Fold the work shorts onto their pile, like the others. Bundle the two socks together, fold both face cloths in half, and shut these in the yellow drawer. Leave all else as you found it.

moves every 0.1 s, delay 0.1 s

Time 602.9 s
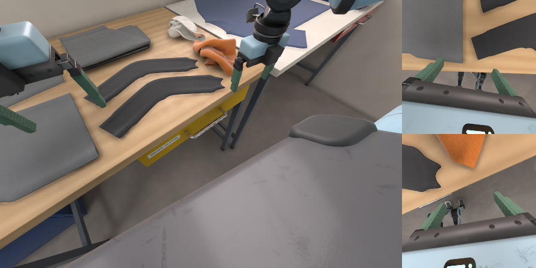C559 R539572335501600500588500548110e607497306 L437552289501600500588499548110e389509231 E471560

hold
E510493
E534477
E568455
E599435
E618423
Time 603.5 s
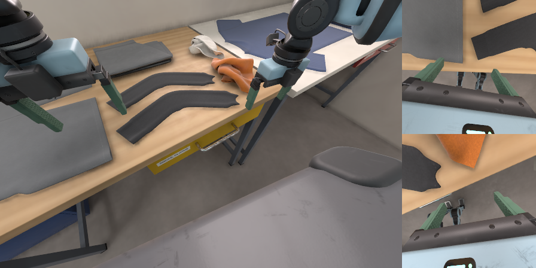C551 R561575321501600499597500526110e621500277 L452555299501600500596499526110e391512254 E485551

E619421
E603432
E571453
hold
hold
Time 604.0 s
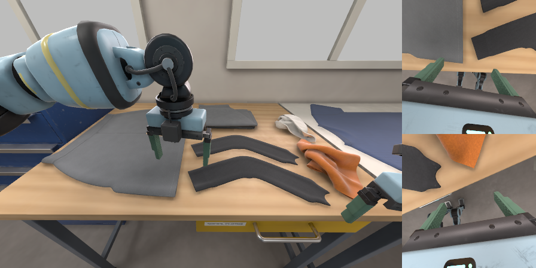C532 R598582278500600499597500477110e629507210 L491562311501600500597499477110e416519301 E513532

hold
hold
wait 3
E510503
E534510
E568519
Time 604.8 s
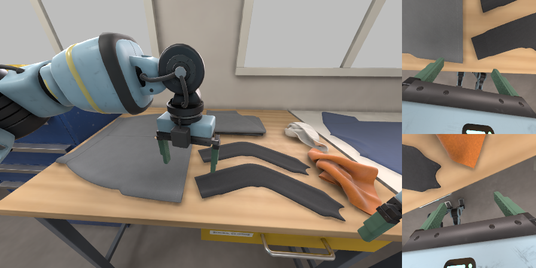C531 R599582275500600499597500474110e629508207 L494563311501600499597499474110e418519303 E515532

E598528
E615533
E613533
E594527
E560517
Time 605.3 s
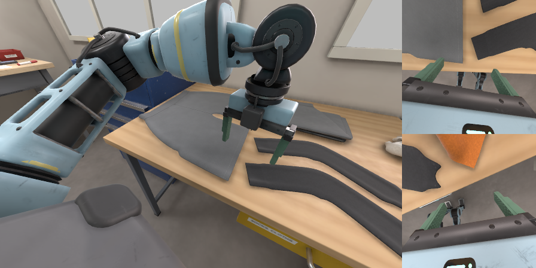C540 R610579219500600499570500428110e601504145 L538559304500600499570499429110e469516335 E546541

hold
hold
hold
hold
hold
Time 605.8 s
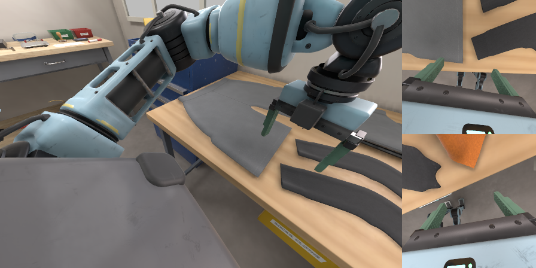C543 R607578203500600499558500419110e587503131 L549558298500600499558499419110e485515339 E554543

hold
E499500
E487498
E464495
E432490
E400486
E374482
E355479
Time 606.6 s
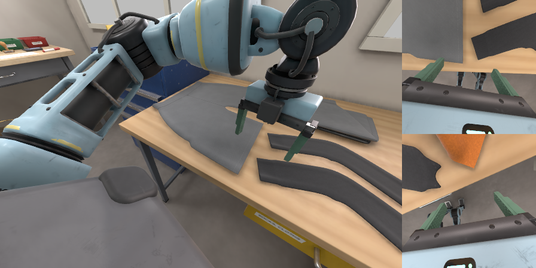C541 R610578228500600499576500435110e607504154 L531559307500600499576499435110e460515332 E541541

E345477
E345478
E355479
E375482
E403486
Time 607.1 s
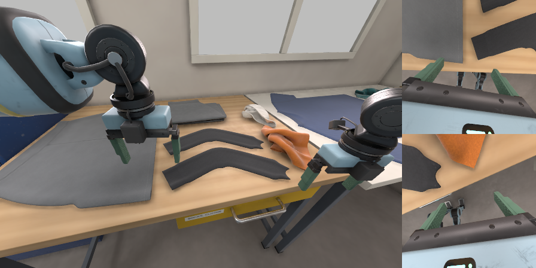C533 R570581312501600499599500516110e625507262 L459562301501600500599499516110e394518262 E491534

E437491
hold
hold
hold
hold
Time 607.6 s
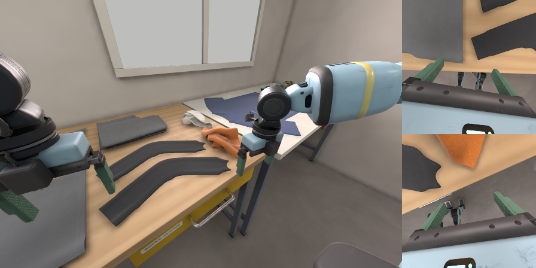C531 R544582328501600500590500543110e611508295 L440563286501600500590499543110e389519231 E474532

hold
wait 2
R498499498500497500500 L498500499500497500500
R495497495500494500495 L495500498500494500495
R492496491500490500500 L492500497500490500500
R490495488500487500496 L490500496500487500495
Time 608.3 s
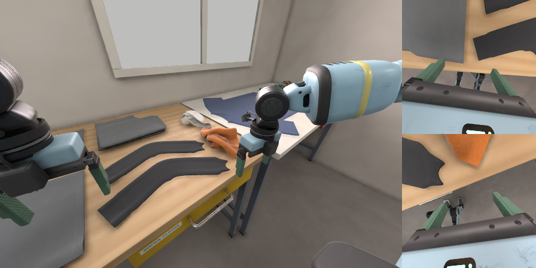C531 R542581326501600500586500551105e610507296 L438563286501600500586499551105e388519229 E474531

R489494486500485500500 L489500495500485500500
R488493485500484500496 L489500494500484500496
R488492485500484500500 L488501494500484500500
R488493485500484500496 L488501494500484500496
R488493486500484500500 L487500495500484500500
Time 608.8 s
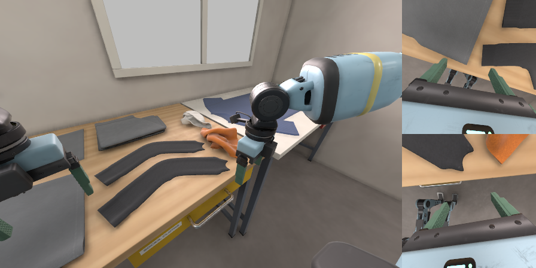C531 R536578319501600500570499572093e607505296 L433563283501600500569499572093e385519225 E474531

R487493485500483500496 L488499495500483500496e495497489
R487493485500483500500 L488500494500483500500e495496488
R488493485499483501496 L488500494500484500496
R488493485499484501500 L488500495500484500500
R488493485500484500496 L488500495500484500496
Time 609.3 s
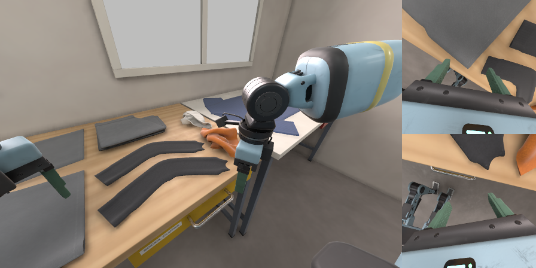C531 R529574310500600500541500591085e603501296 L425563280501600500541500591085e381519218 E474531

R487493486500484500500 L488501494500484500500
R487493485500484500496 L487501494500483500496
R488493485500484500500 L488500495500483500500
R488493485500483500496 L488500495500484500496
R487493485500483500500 L488500495500484500500
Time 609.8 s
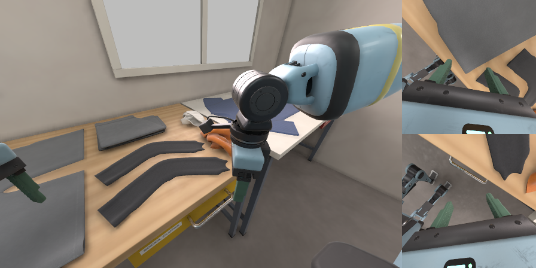C531 R523570303501600500514500599073e598498297 L420563277501600500514500599073e379520214 E474531

R487493485500484501496 L487500494500483500496e497497489
R488493485500484501500 L487500494500483501500
R488493485500484500496 L488500495500484500496
R488493485500483500500 L488501495500484500500
R487493486500483500497 L488501494500484500497
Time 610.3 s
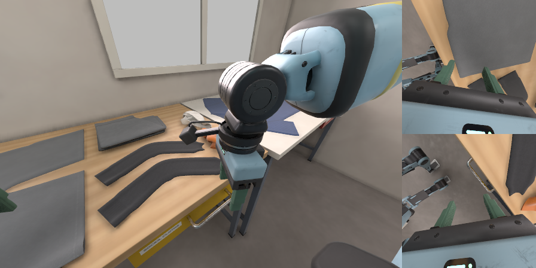C531 R515566294500600501480500598065e591495297 L412564274500600500480500598065e376520207 E474531

R488494486499485500500 L489500494500485500500
R490494488500487500500 L490500495500486500500
R492496491500489500500 L492500497500489500500
R494497493500492501500 L494500498500493500500
L497500499500496501500
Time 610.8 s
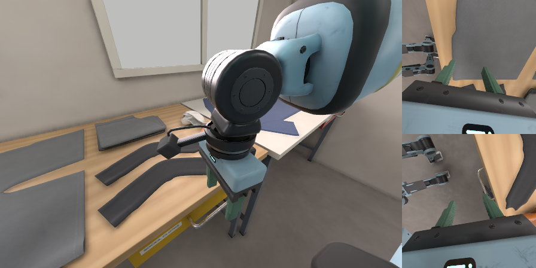C531 R510564288500600500458500591062e585493298 L407564272500600500458500591062e375521203 E474531

R499499499500499500497 L499500500500499501497
R500500500 L500500500500500500497
L500500500
hold
hold
E508501
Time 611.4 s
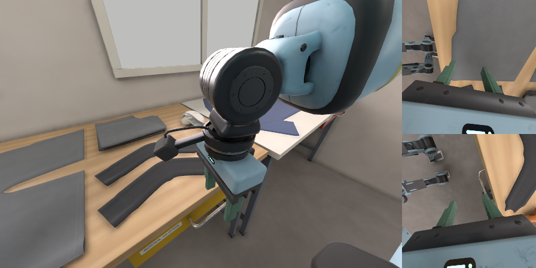C531 R510564288500600500457500590059e585493298 L407564271500600500457500590059e375521203 E474531

E532502
E565504
E597506
E617508
E620508
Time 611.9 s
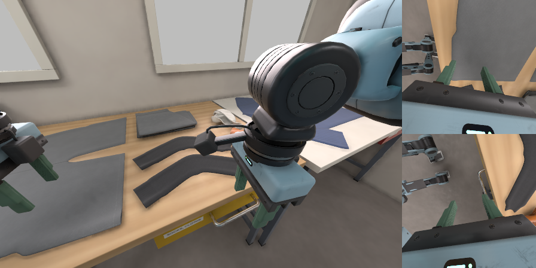C532 R531563281500600500491500600059e604492264 L428563301500600500491500600059e374520248 E494533

E606507
E575505
hold
hold
hold
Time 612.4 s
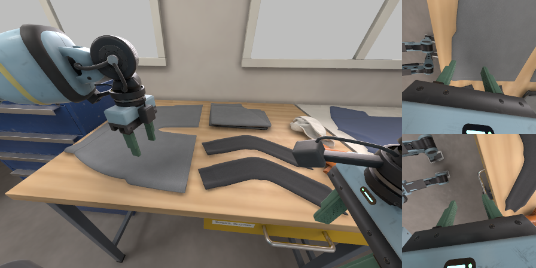C534 R549562265500600500530500595059e611492222 L462563323500600500529500596059e392520295 E517534

hold
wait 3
B501501501
B503505503
B506510505
B509516508
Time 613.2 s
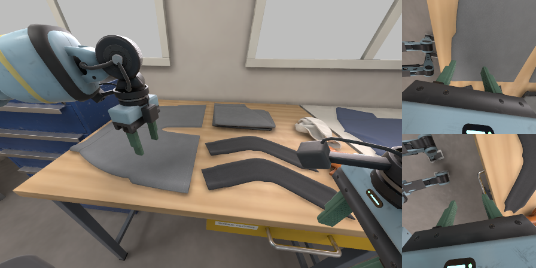C534 R549562265500600500530500595059e610492221 L462562324500600500530500595059e392520296 E517534

B512521511
B514525513
B517528515
B519531517
B519534519
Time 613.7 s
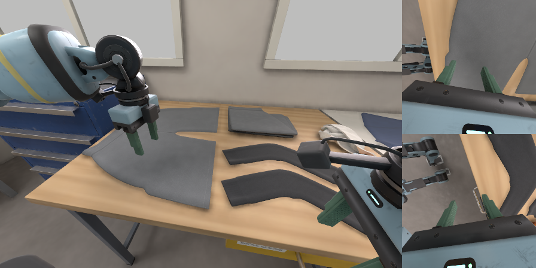C534 R549562265500600500530500595059e611492221 L463563324500600500530500595059e392520296 E517534

B520536519
B521537520
B521537520
B521536520
B520535519
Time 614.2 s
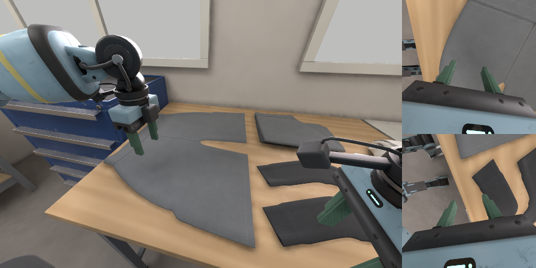C534 R549562265500600500530500595059e611492221 L463563323500600500530500595059e392520295 E517534

B519532517
B517529515
B515526514
B512521512
B510517509
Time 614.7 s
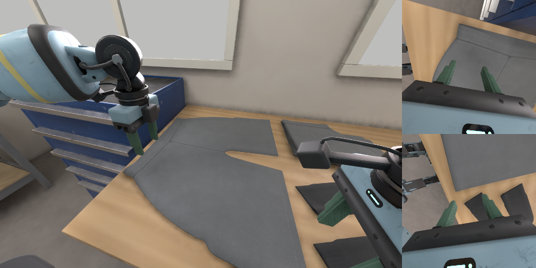C534 R549562265500600500530500595059e611492221 L463563323500600500530500595059e392520295 E517534

B507512506
B504506504
hold
hold
hold
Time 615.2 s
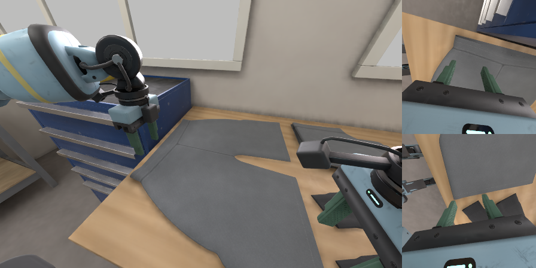C534 R549562265500600500530500595059e610492221 L463563324500600500530500595059e392520296 E517534

hold
hold
hold
hold
R499505498 L499505498
R497511496e503507506 L498511495
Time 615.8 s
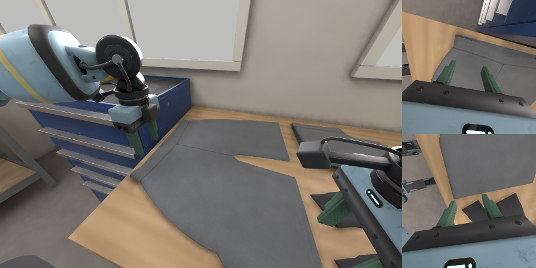C534 R549563265500600500530500595059e611492221 L463563323500600500530500595059e392520295 E517534

R495517493e506513511 L497517492
R494522491e506515514 L496522490
R492526489e502511514 L495526488
R491527489e501512515 L495527488
R492526489e502517517 L495527488
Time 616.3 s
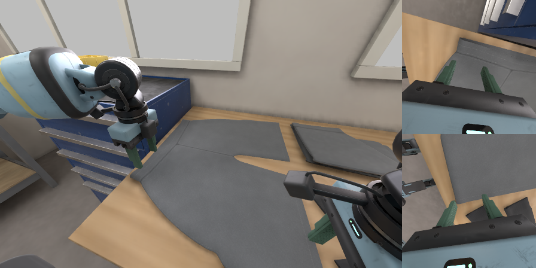C534 R546574260501600500530499595059e612499229 L461574318500600501530499595059e387525294 E517534

R493524490e503518516 L496524489499501500500
R495519492e501512512 L497518491
R496513494 L498512494
R498506497 L499506497
R499502499499500501500
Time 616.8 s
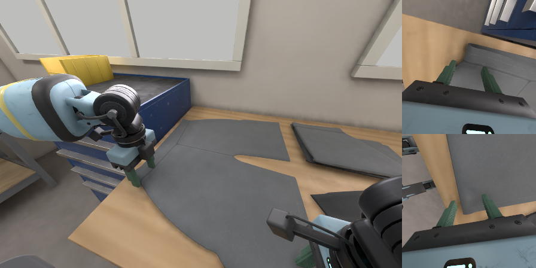C534 R543584256500600501530499595059e612504234 L459584314500600500531500595059e385529293 E517534

hold
R500500500500500500500
hold
hold
hold
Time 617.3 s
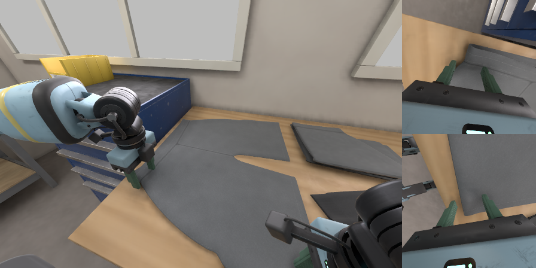C534 R543584256500600500530500595059e613504234 L459584313500600500531500595059e385529293 E517534

R501501500 L500501500
R500502500 L500503500
R500503500 L500504500
R500503500 L500503500
R500503500 L500502500
R500502500 L500503500
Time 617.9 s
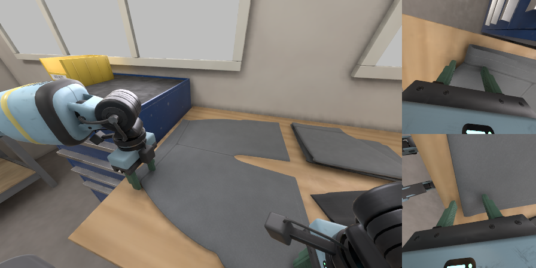C534 R543586256500600500530500595059e612504235 L459586313500600500531500595059e385529294 E517534

R500502500 L500503500
R500502500 L500503500
R500503500 L500503500
R500503500 L500503500
R500503500 L500503500
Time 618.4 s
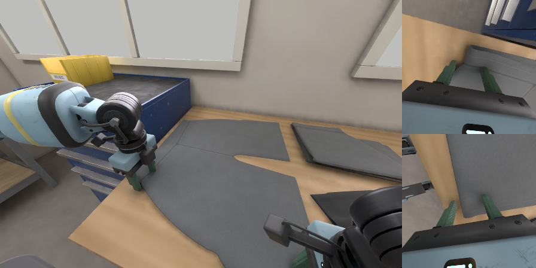C534 R543587256500600500530500595059e612505235 L459587313500600500531500595059e385530294 E517534

L500503500
hold
hold
R500503500499500500493 L500503500499500500493
hold
R500502499
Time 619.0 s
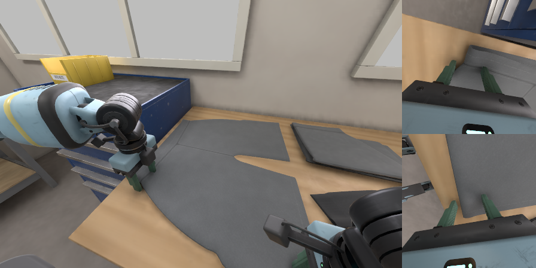C534 R543587257500600501530499595052e612505236 L459587314500600501531499595058e385530294 E517534

hold
R500503499499500500494 L500503499499500501493
hold
L499503499499500500500
R500502499
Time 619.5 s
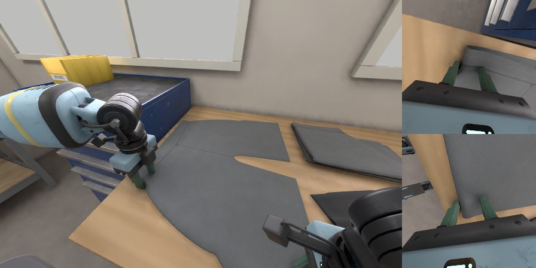C534 R543587257501600501530499595047e612504236 L459587314500600501531499595045e385530294 E517534

R500502499499500501493 L499503499499500500494
hold
hold
R500503499
R500503499499500500494 L500503499499500501494
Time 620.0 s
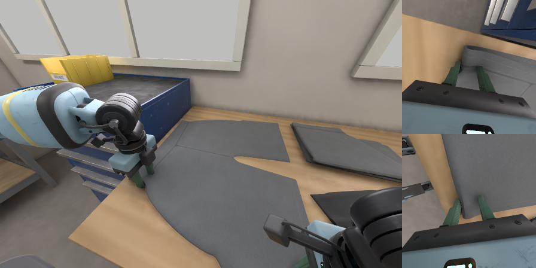C534 R543587257500600501530499595040e612505235 L459587314500600501531499595039e385530294 E517534

hold
hold
hold
R500502498499500500494 L499504499498500500494
hold
